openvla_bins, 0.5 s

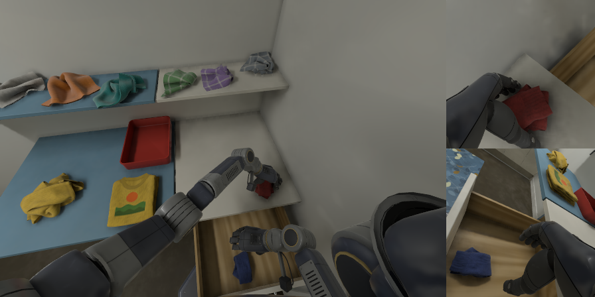R 89 368 622, 0 61 79, -99 -13 11, 79, tips 15 0 124, 21 93 125, 4 94 125, -12 94 122, -28 95 107. L 190 172 770, 2 61 79, -100 -1 4, 96, tips 15 10 123, 21 -104 125, 4 -104 126, -13 -105 121, -27 -100 105. Base. Head -10 52. Camera 1490, 0 -61 -79

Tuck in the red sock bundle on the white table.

128 128 128 128 128 128 209 128 128 128 128 128 128 128 128 128 128 128 128 128 128 128 128 128 128 128 128 128 180 128 113 129 128 140 128 128 140 128 128 142 128 128 147 133 128 128 128 128 128
